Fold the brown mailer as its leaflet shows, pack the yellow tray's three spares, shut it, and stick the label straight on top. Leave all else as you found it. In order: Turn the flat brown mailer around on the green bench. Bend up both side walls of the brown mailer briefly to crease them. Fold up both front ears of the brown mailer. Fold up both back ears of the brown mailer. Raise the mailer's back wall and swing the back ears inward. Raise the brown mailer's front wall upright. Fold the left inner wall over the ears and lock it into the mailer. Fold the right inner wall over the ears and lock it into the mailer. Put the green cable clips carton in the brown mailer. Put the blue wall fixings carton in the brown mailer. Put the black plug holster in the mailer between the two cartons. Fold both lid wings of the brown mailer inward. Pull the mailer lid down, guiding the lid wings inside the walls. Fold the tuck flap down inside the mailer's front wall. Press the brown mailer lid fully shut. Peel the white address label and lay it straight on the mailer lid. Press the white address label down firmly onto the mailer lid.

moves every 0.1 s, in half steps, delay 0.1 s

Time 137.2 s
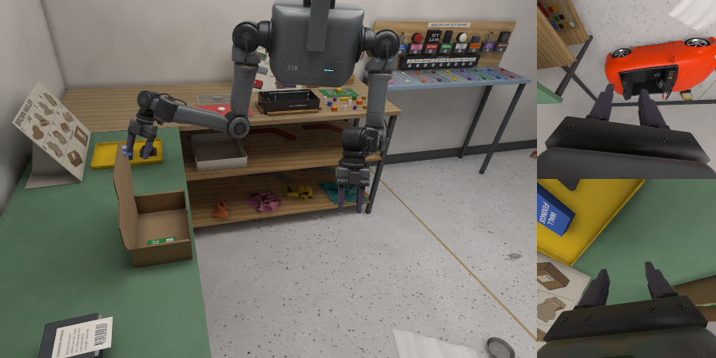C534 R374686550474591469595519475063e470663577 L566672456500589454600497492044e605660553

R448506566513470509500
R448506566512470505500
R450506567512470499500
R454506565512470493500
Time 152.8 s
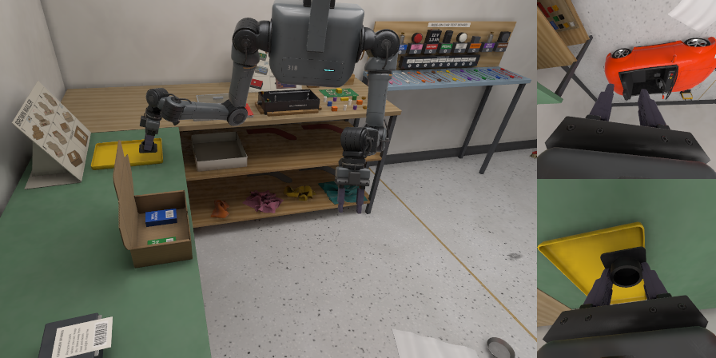C534 R382690569469595492527500404051e466662611 L566672455500589454600496492044e605660553

R540486401494500504500e463488518
R542486401492500505500e458488507
R544486401492500505500e452488499
R542486401492498505500e449488487
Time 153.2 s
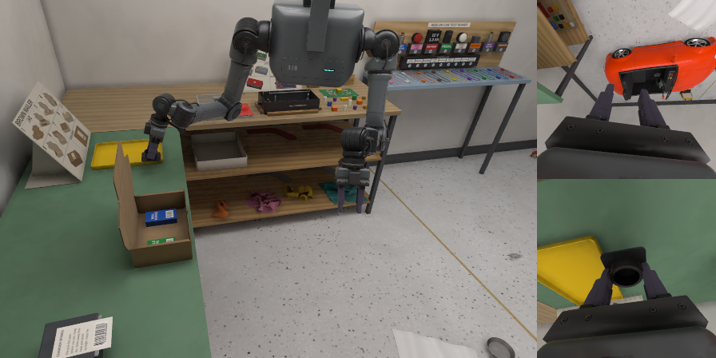C534 R391687547466593489526498404051e456659614 L566672456500589454600496492044e605660553

R540486399490498505500e450490473
R539484397490500503500e453490461
R542484399490500503500e459492453
R540486399490498501500e466494442
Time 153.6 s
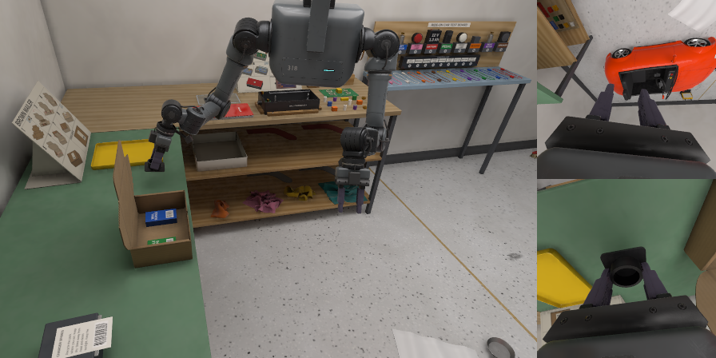C534 R400684525463591483527493404051e445656607 L566672456500589454600496492044e605660553

R537488397490500501500
R533490396492500499500
R531492396496498496500
R529496396498498494500
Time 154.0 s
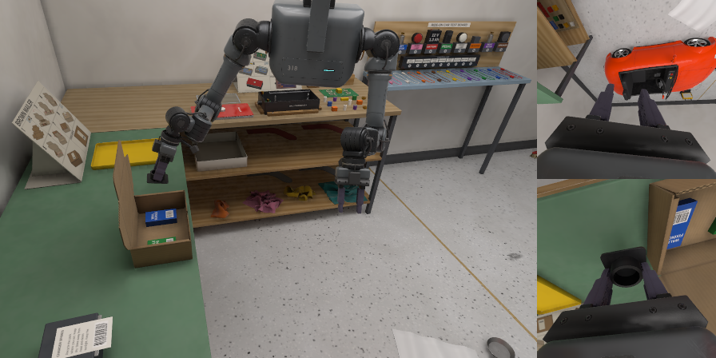C534 R408682503464590478527487405051e441655590 L566672456500589454600496492044e605660553

R525496396500500494500
R527498396504500494500
R527498398506500494500
R526498402506500494500
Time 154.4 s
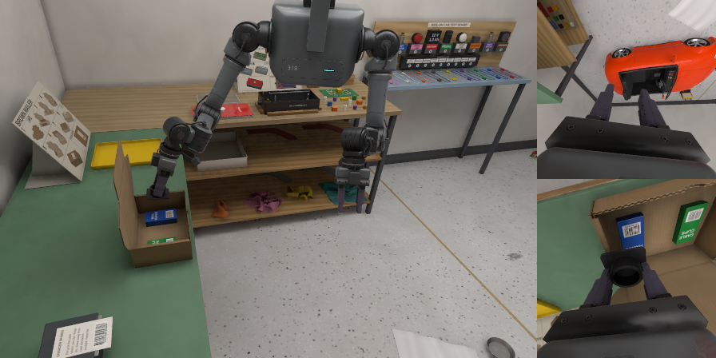C534 R415682480468592479526488404051e444653567 L566672456500589454600496492044e605660553

R524498408506498496500
R520498431506498496500
R513498457506500496500
R505500482504500498500
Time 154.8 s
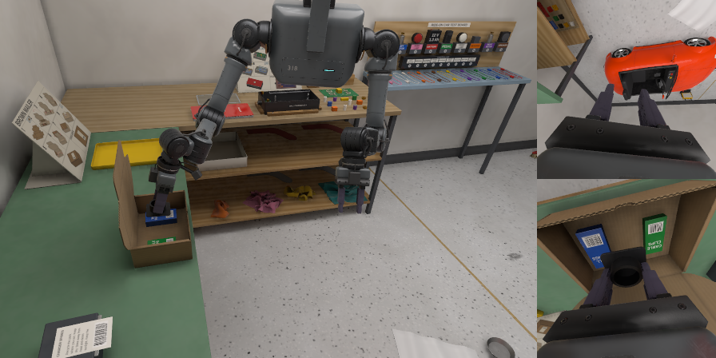C534 R419681462472595484526492404051e450648551 L566672455500589454600496492044e605660553

hold
hold
R500500500
hold
